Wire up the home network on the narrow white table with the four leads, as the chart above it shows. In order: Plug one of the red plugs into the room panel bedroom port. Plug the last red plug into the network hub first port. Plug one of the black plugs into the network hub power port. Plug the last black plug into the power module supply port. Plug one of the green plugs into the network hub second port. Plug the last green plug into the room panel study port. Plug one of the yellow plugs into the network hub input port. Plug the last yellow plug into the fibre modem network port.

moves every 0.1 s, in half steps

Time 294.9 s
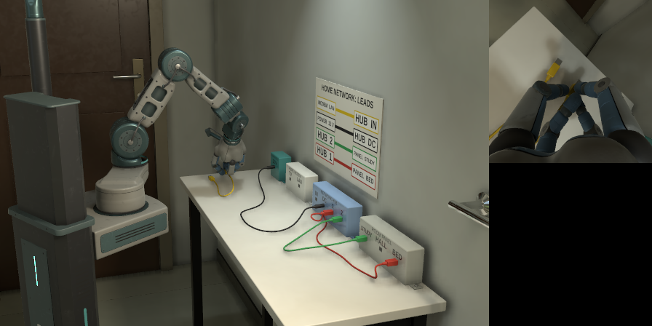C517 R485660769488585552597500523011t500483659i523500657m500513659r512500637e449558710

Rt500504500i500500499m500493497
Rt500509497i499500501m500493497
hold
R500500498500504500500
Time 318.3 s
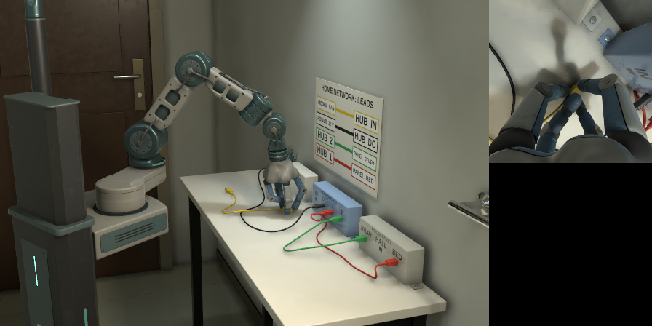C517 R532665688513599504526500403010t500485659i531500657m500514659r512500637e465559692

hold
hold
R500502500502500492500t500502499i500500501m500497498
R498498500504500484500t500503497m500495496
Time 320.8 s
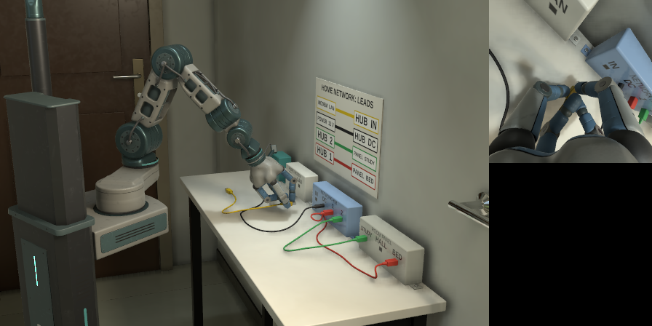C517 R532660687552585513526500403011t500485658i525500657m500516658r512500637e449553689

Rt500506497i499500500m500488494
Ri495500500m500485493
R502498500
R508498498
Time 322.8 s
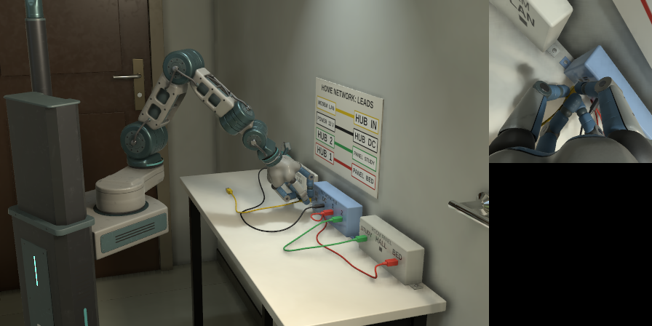C517 R546657686557580518533498406010t500485658i523500657m500514658r512500637e458556686

R506500500
hold
hold
hold
R502498500502500500500
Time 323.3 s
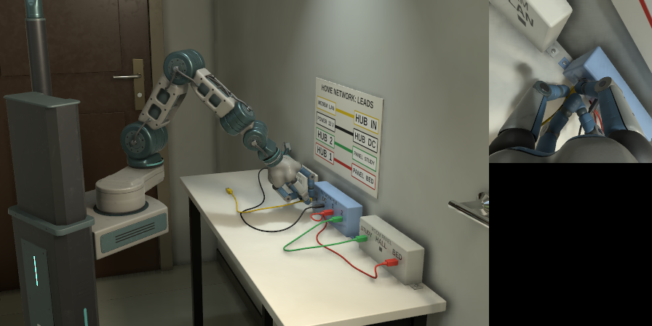C517 R547657686557580518533498406010t500485658i523500657m500514658r512500637e458556685

R504498500504500500500
R506500500
R506500502
R504500502
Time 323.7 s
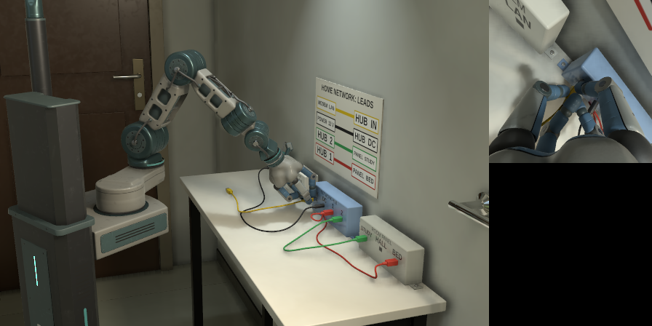C517 R548657686557580520533499406010t500485658i523500657m500514658r512500637e459557685

R504498502
R506498502
R506500502
Rt500502500m500497500
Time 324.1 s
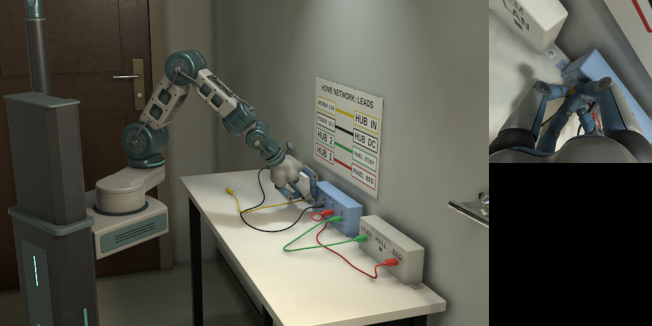C517 R548656686557580520533499406010t500485658i523500657m500514658r512500637e460557685

Rt500503500m500495500
Rt500505499m500493499
Rt500507498m500490497
Rt500508496m500488495
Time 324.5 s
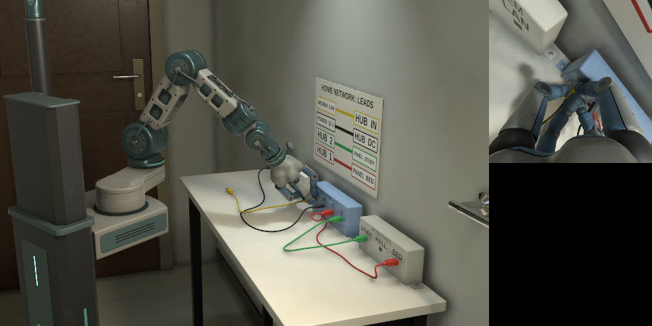C517 R549656686557580520533499406010t500485659i523500657m500514660r512500637e460557685

Rt500495498m500495497
Rt500489497m500497497
Rt500485497m500499498
Rt500485498i499500501m500504499
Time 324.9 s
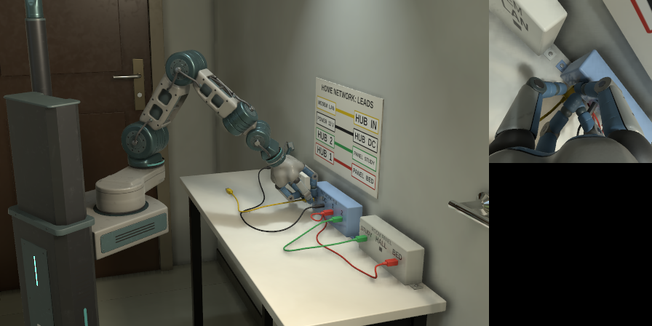C517 R549656686557580520533499406018t500475656i522500657m500512658r512500637e460557685

R500500500t500498502i499500502m500508502
Rt500506503m500505502
Rt500509503i500500501m500502502
Rt500506501i500500499m500499501
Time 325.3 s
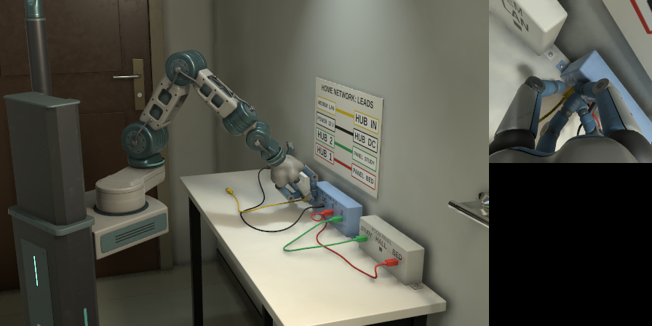C517 R549656686557580520534499406024t500475659i522500659m500518659r512500637e460557685

Rt500503500i501500498
hold
hold
R494500498504500492500t500502499i500500501m500501499
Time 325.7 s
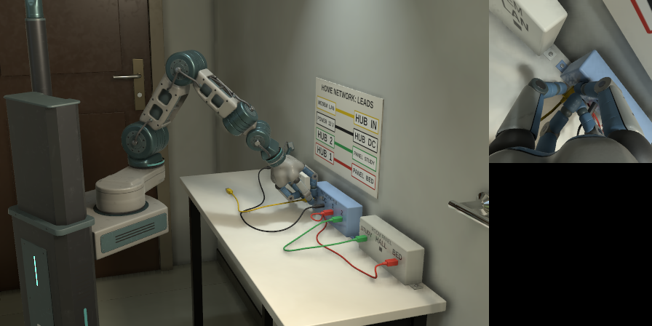C517 R549656686558579520534499406020t500478659i522500657m500517660r512500637e460557685

R490500496506502484500i500500501e486504490
R484504496508502480500m500502498e486512484
R480508496508502478500m500502499
R484510494508502480500
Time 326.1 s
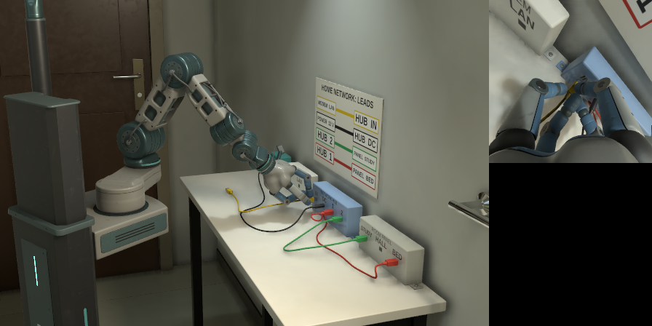C517 R546657685569568523532500405020t500479658i522500658m500519658r512500637e457558682

R488508496506502484500
R494504498
hold
R500500500
Rt500501500m500501499
Rt500512499m500488498
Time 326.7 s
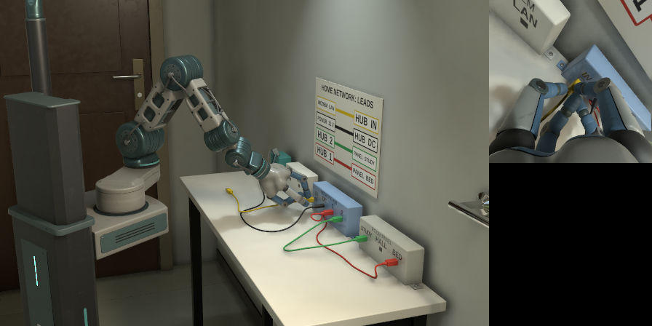C517 R544658685573564524531500405021t500479658i522500658m500519658r512500637e457560679

Rt500514498m500486497
hold
Rt500511497
Rt500514495m500489495
